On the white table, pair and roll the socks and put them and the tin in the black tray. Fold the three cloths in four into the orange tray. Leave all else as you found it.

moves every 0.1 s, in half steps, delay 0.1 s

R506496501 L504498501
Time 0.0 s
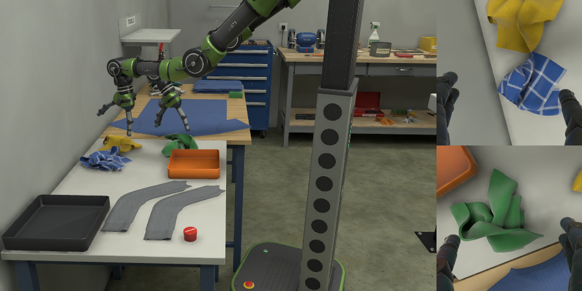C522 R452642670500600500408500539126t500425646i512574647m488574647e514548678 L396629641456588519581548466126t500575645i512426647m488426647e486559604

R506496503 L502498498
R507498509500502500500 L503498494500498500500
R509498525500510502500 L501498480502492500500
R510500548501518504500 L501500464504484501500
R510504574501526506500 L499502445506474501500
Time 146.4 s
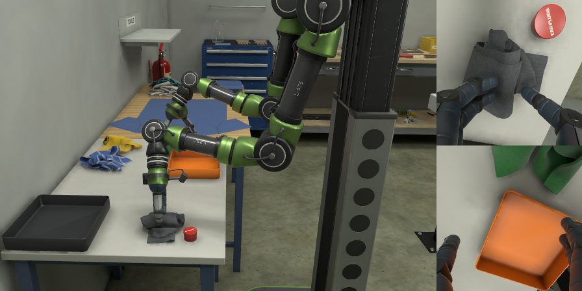C522 R461642630500600499587500549126t500425645i512574647m488574646e554601606 L458654506500600500509500400030t500524645i512477646m488477647e539599498

L507484544490520500500
L509482552488522500500
L509482554490524500500
L509484546492520500500
L507488534494516500500
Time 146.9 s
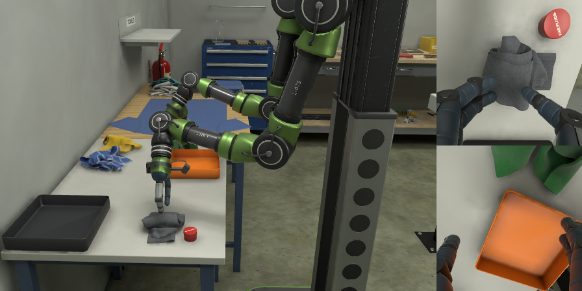C522 R461642630500600499587500549126t500425645i512574647m488574646e554601606 L459651515499600493495493400030t500524645i512477646m488477647e539599501

L506492520
L504496508498504500500
hold
hold
hold
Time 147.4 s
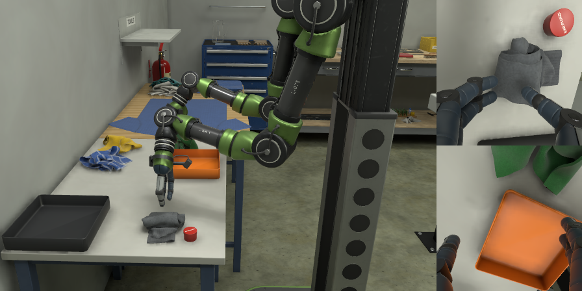C522 R461642630500600499587500549126t500425645i512574647m488574646e554601606 L460649520499600490488490401030t500524645i512477646m488477647e540599503

L502502500496500500500t500504500i500496500m500496500
L502506500492502500500t500505500i500495500m500495500
L502512504482504502500i500495500m500495500
L500518506474504505500
L500524508468506505500t500501500
L502526508466506507500
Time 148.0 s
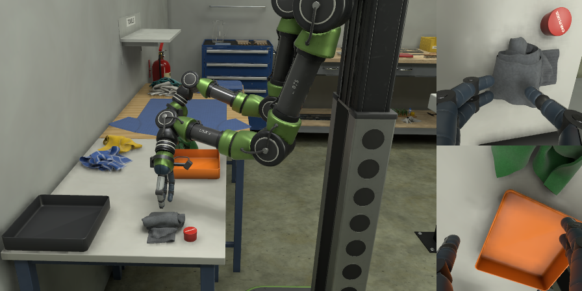C522 R461642630500600499587500549126t500425645i512574647m488574646e554601606 L460651520498598482487481403040t500529645i512472647m488472647e539598505

L502528508468506505500
L502526506474504505500
L502524504484502502500
L504524500492502502500
L502524500
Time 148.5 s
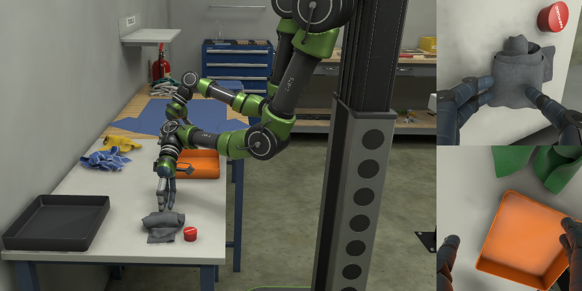C522 R461642630500600499587500549126t500425645i512574647m488574646e554601606 L460658522494592461484460410040t500529645i512472647m488472647e535596510

L502524498
L502522498500500500500
L502520498
L502516498
L502512500
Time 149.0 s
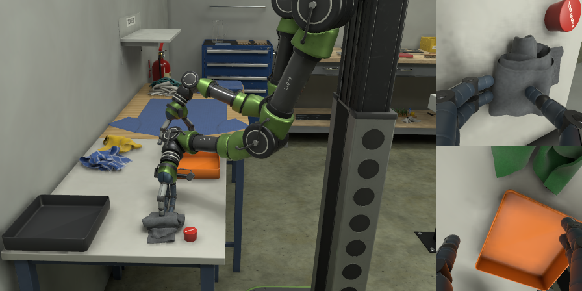C522 R461642630500600499587500549126t500425645i512574647m488574646e554601606 L460663522493591460484459410040t500529645i512472647m488472647e534596511

hold
hold
hold
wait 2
L500500496t500496500i500504500m500504500
L500500494498500502500t500495500m500505500
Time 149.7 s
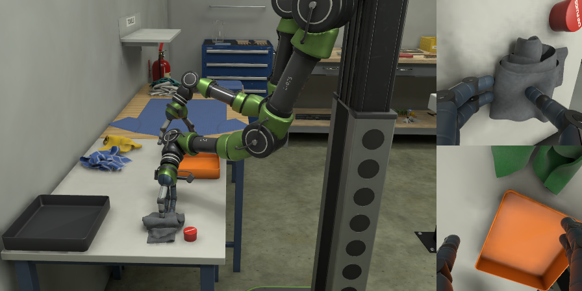C522 R461642630500600499587500549126t500425645i512574647m488574646e554601606 L460664522493591460484459410040t500529645i512472646m488472646e534596511

L500500492t500495500i500505500
L500500494496500502500t500495500i500505500m500505500
L500502494496500500500t500495500m500505500
L500502494494500500500t500495500i500505500m500505500
L502502494494500500500t500495500i500505500m500505500
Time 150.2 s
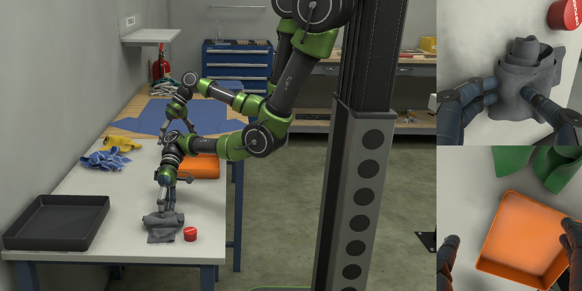C522 R461642630500600499587500549126t500425645i512574647m488574646e554601606 L459664521493590458484457411027t500522646i512478646m488479647e534595512

L502502494494500502500t500495500m500505500
L502502494494500502500t500495500i500505500m500505500
L502502494494500502500t500494500i500505500m500505500
L500502494492500502500t500494500i500505500m500505500
L502502494492500502500t500494499i500505500m500505500
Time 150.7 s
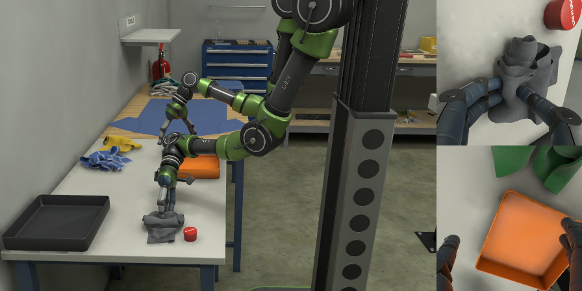C522 R461642630500600499587500549126t500425645i512574647m488574646e554601606 L459664520492588454485453413015t500517646i512484647m488485647e533595512

L502502494490500502500t500493499i500505500m500506500
L502502494488500502500t500498499i500506500m500506500
L500504494486500502500i500506499m500507499
L500504494484500502500i500507499m500507499
L500504494482500502500i500507499m500507499
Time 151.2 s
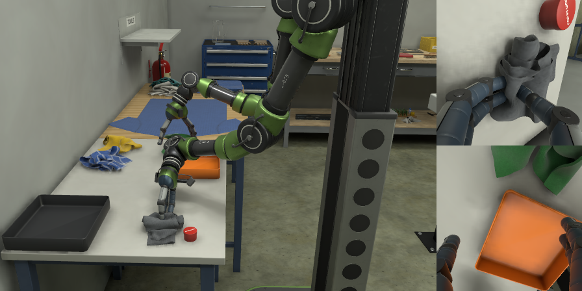C522 R461642630500600499587500549126t500425645i512574647m488574646e554601606 L459665519490584446486445418010t500517646i512489647m488490647e531594515

L502504496482500502500m500507499
L502502496486500502500i500506499m500507499
Li500507499m500506499
Lt500497499
Lt500495498i500503498
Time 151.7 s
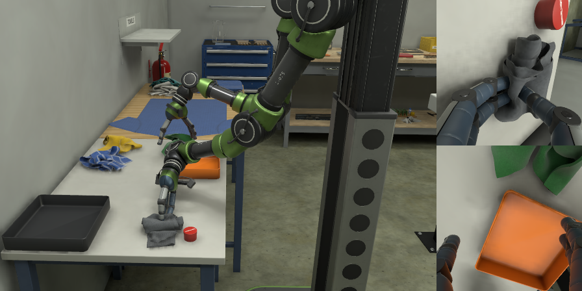C522 R461642630500600499587500549126t500425645i512574647m488574646e554601606 L459665518489578438486437424006t500518647i512494648m488496648e527591519

Lt500489496i500506497m500507497
Lt500484494i500510495m500510495
Lt500483493i500511495m500512494
hold
hold
Lm500511495
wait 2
L502498498504500500500
L502494496508500500500
L500488494516500498500
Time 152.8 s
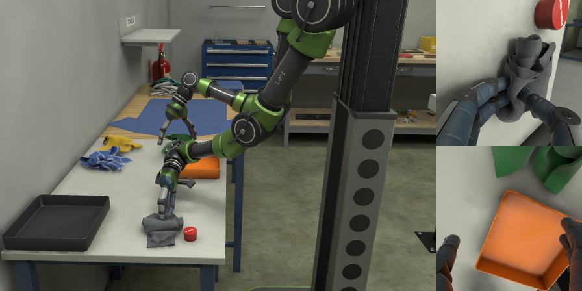C522 R461642630500600499587500549126t500425645i512574647m488574646e554601606 L459665518489578439486438423003t500516646i512495647m488497647e527591519

L500480490524500496500
L500472488534498495500
L500466486538498493500
L500462482540498493500
L500458478540496493500
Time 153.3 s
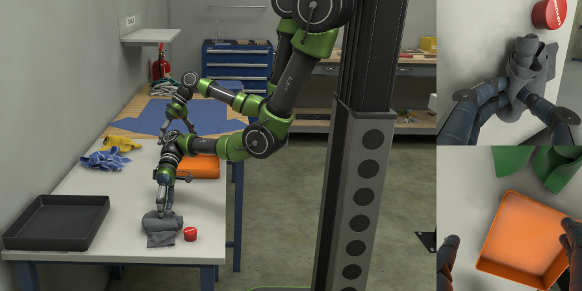C522 R461642630500600499587500549126t500425645i512574647m488574646e554601606 L459660517493590456485456412002t500516645i512495647m488497647e534596511

L499454474540494495500
L499450472538494495500
L499448470536494495500
L499446472536492495500
L499446474536492497500
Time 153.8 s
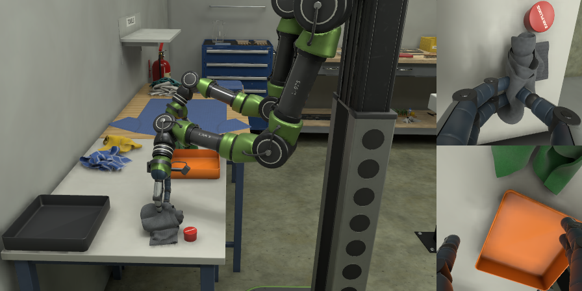C522 R461642630500600499587500549126t500425645i512574647m488574646e554601606 L458651512498599483488483402002t500515645i512495647m488497647e540599502

L502446476536492497500
L504446478536494497500t500486495
L504446480536494497500
L504448482536494497500
L504452484532494497500
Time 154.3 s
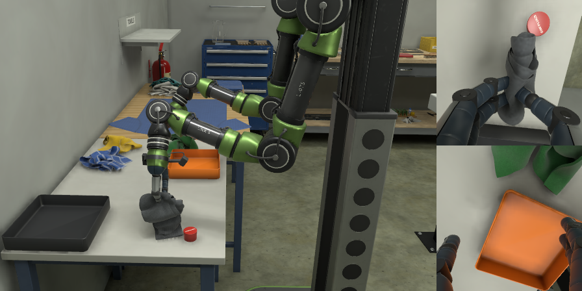C522 R461642630500600499587500549126t500425645i512574647m488574646e554601606 L459639508500599510493510401002t500515645i512495647m488496648e542600497

L504464488524496498500
L502478494514498498500
L502488498
hold
L502498500502500500500
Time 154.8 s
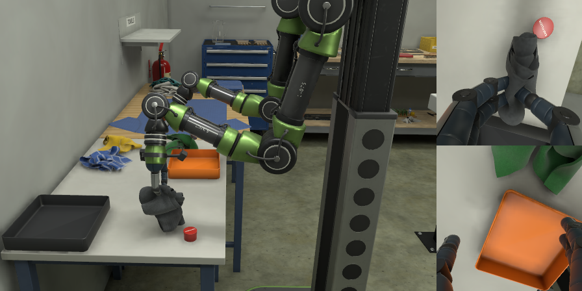C522 R461642630500600499587500549126t500425645i512574647m488574646e554601606 L459634507501597524495524403002t500514645i512495647m488496648e541600495

hold
hold
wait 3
R502494500 L502494498
R502480500e500482500 L502480498e498482500
R502462500e500464500 L502462498e498464500
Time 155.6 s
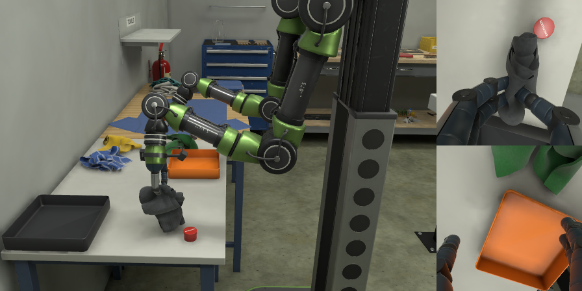C522 R461642630500600499587500549126t500425645i512574647m488574646e554601606 L459633507501597524495524403002t500514645i512495647m488496648e541600495

R502446500e500450500 L502446500e498448500
R502440498e500446500 L502440500e496446500
R502444498e500446500 L502444500e498446500
R502458498e500452500 L502458500e500452500
L502476498
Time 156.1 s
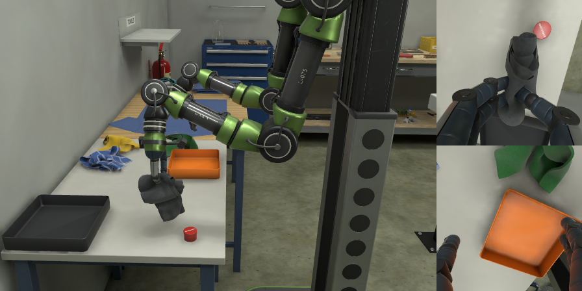C522 R461632630500600499587500549126t500425645i512574647m488574646e554592606 L459623507501597524495524403002t500514645i512495647m488496648e540590495

hold
hold
R502496500 L502498500
hold
hold
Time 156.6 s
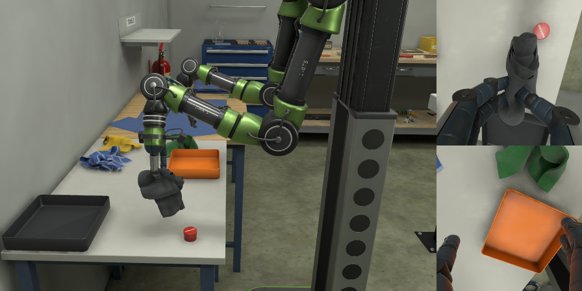C522 R461629630500600499587500549126t500425645i512574647m488574646e554589606 L459621507501597524495524403002t500514645i512495647m488496648e541587495

hold
hold
hold
B500496500
B500486500
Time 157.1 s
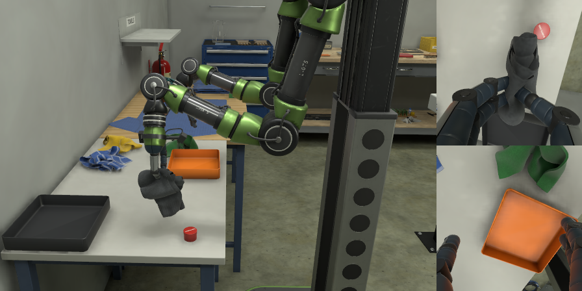C522 R461629630500600499587500549126t500425645i512574647m488574646e554589606 L459621507501597524495524403002t500514645i512495647m488496648e541587495

B500471500
B500459500
B500453500
B500454500
B500463500
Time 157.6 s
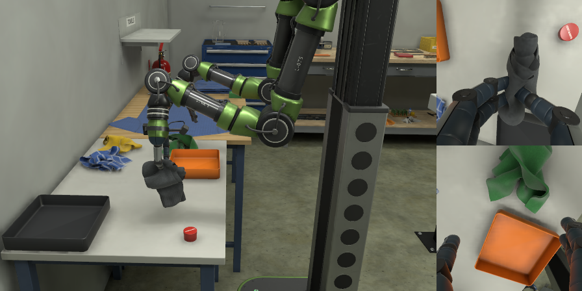C522 R461629649500600499587500549126t500425645i512574647m488574646e555588621 L459620526501597524495524403002t500514645i512495647m488496648e541587511

B500478500
B503493500
B511501501
B523502501
B535501500
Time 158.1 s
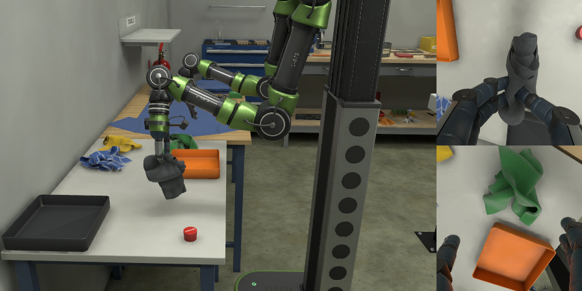C522 R459628655500600500587501549126t500425645i512574647m488574646e553589632 L457620532501597525496525403002t500514645i512495647m488496648e539587522

B545500499
B549499500
B548499500
B543500500
B535500500
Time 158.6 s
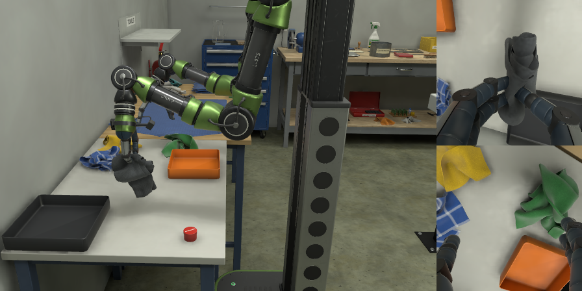C522 R433630657500600499587500549126t500425645i512574647m488574646e530588632 L431621534501597524496524403002t500514645i512495647m488496648e517587522

B524500501
B511500500
hold
hold
hold
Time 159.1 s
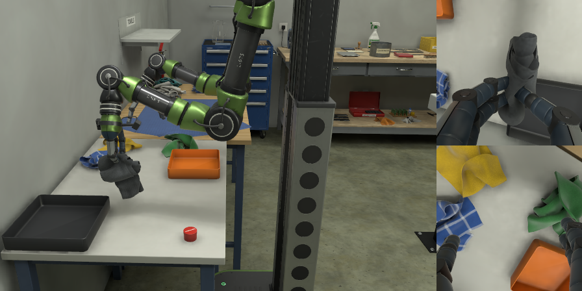C522 R426629657500600499587500549126t500425645i512574647m488574646e520589632 L424621533501597524495524403002t500514645i512495647m488496648e506587522

hold
hold
hold
hold
hold
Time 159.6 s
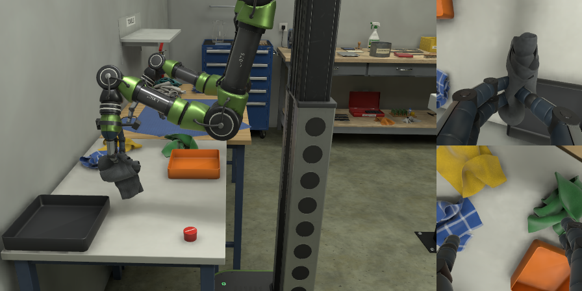C522 R425629657500600499587500549126t500425645i512574647m488574646e519588632 L423621533501597524495525403002t500514645i512495647m488496648e506587522

hold
hold
hold
hold
hold
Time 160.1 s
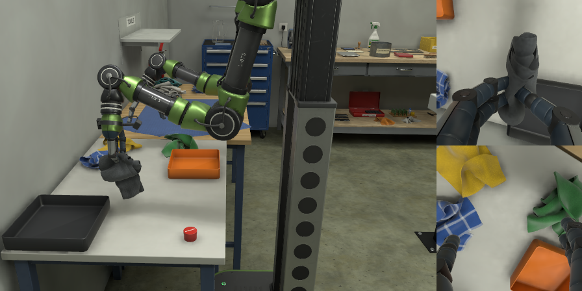C522 R426629657500600499587500549126t500425645i512574647m488574646e519588632 L424621533501597524495524403002t500514645i512495647m488496648e506587522

hold
hold
hold
hold
L498498496
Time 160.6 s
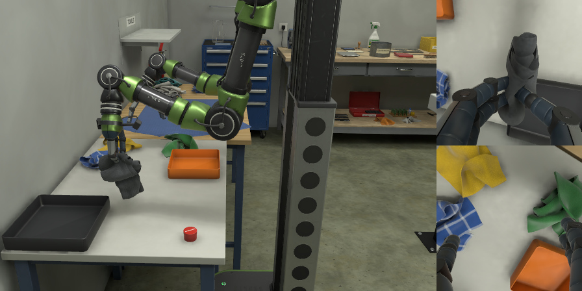C522 R426629657500600499587500549126t500425645i512574647m488574646e520588632 L424621533501597524495524403002t500514645i512495647m488496648e506587522

L490498492
L482498486498500500500
L472500481
L462500475496498500500
L453498469496498500500
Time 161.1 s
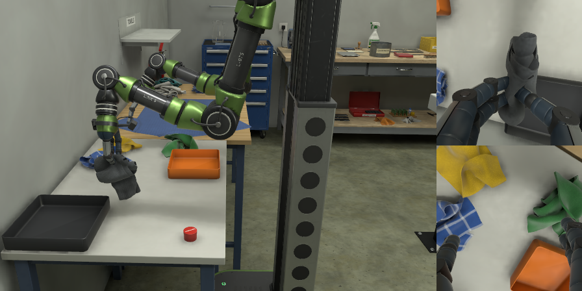C522 R426629657500600499587500549126t500425645i512574647m488574646e519588632 L420621531501597524496524403002t500514645i512495647m488496648e503586522

L449498465496498500500
L447498463496498502500
L445498463494498502500
L447498463
L445498465494500500500
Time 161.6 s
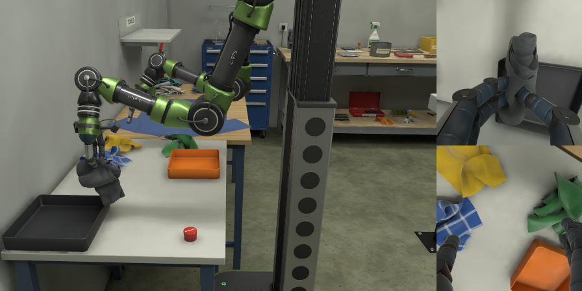C522 R426629657500600499587500549126t500425645i512574647m488574646e520589632 L409621524501598520497520402002t500514645i512495647m488496648e494583522

L447498465
L445498465494498500500
L445498465
L445498465494498502500
L449498465
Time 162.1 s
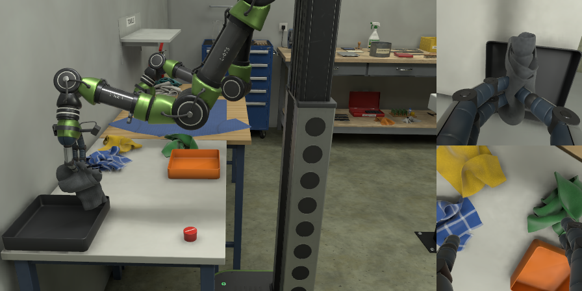C522 R426629657500600499587500549126t500425645i512574647m488574646e520589632 L396621515501599517498517401002t500514645i512495647m488496648e481577520

L453496467496498502500
L461496473496498502500
L470498479
L482498486
L490498492
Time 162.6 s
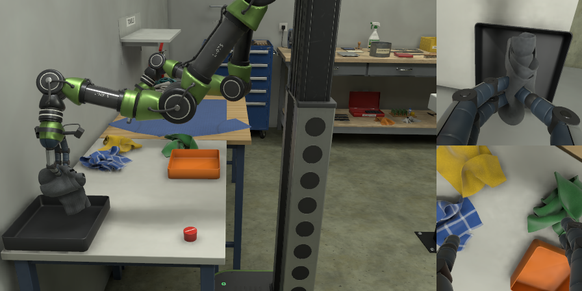C522 R426629657500600499587500549126t500425645i512574647m488574646e520589632 L387621510500599514499514401002t500514645i512495647m488496648e474573519

hold
hold
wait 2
R502500500 L502500500
R502510500e498510500 L502510500e496508500
R502526500e498528500 L504526500e496524500
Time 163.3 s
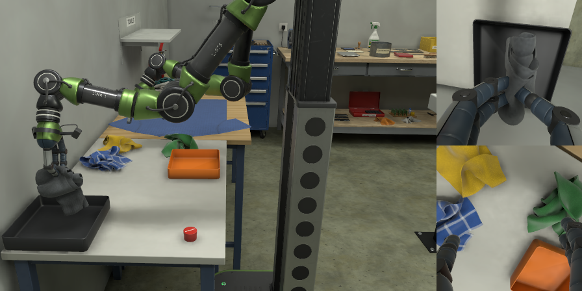C522 R426629657500600499587500549126t500425645i512574647m488574646e520589632 L386621509500599514499514401002t500514645i512495647m488496648e473573519

R502544500e498542500 L504544500e496540500
R502554500e498550500 L502554500e498548500
R502556500e498552500 L502556500e496550500
R502548500e498552500 L502548500e496550500
R502530498e496540502 L502530500e496538500
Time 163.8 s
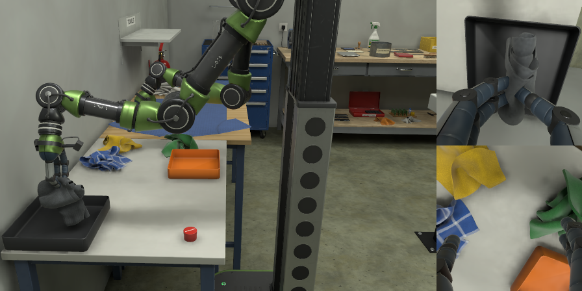C522 R426639657500600499587500549126t500425645i512574647m488574646e520596632 L386631509500599514499514401002t500514645i512495647m488496648e473580519

hold
hold
hold
hold
R502500500
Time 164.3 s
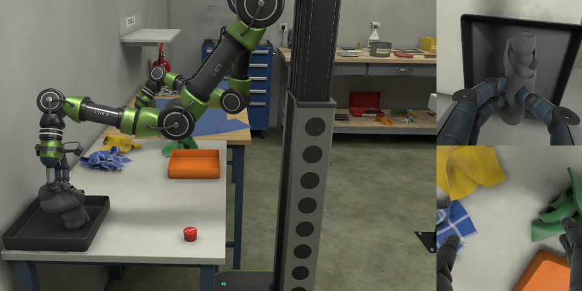C522 R426642657500600499587500549126t500425645i512574647m488574646e520601632 L387633509500599514499514401002t500514645i512495647m488496648e473585519

hold
hold
hold
L504500502
L502504504498500500500
L502510510
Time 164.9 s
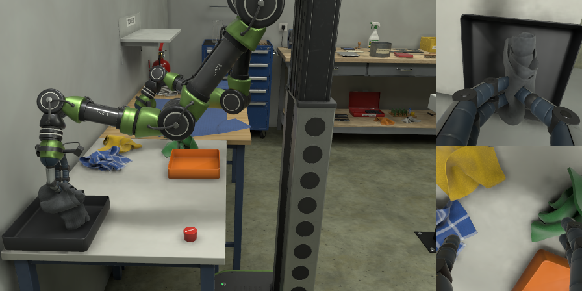C522 R426642657500600499587500549126t500425645i512574647m488574646e520601632 L387634510500599514499514401002t500514645i512495647m488496648e473585519

L500516516496500500500
L500522522496500498500
L500526526494500498500
L501526528
L501526530
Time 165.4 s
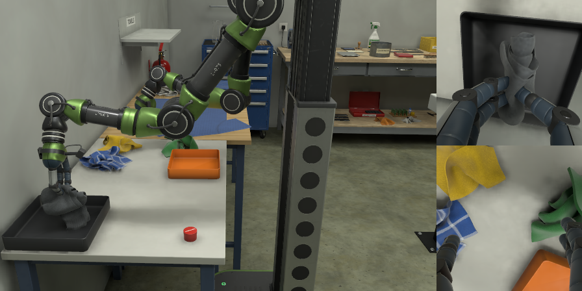C522 R426642657500600499587500549126t500425645i512574647m488574646e520601632 L386639514501599511499511401002t500514645i512495647m488496648e472585521

L501524530502500502500
L503524530
L505524532504500500500
L505524532506500500500
L503524528510500500500
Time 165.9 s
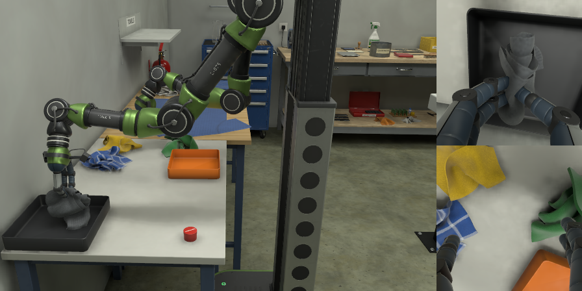C522 R426642657500600499587500549126t500425645i512574647m488574646e520601632 L386644521501599513499513401002t500514645i512495647m488496648e472585523

L502526524516500500500
L502526516524500500500
L502526506532500499500
L502524492536500501500
L502522478540500501500
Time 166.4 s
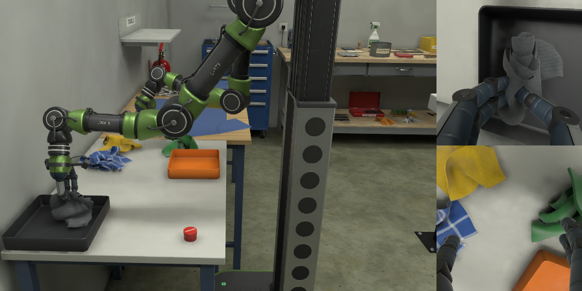C522 R426642657500600499587500549126t500425645i512574647m488574646e520601632 L386649525501596527499527404002t500514645i512495647m488496648e472585522

L501520468540500501500
L501520464540500499500
L501520464536500499500
L501522464534498499500
L501522466532498499500
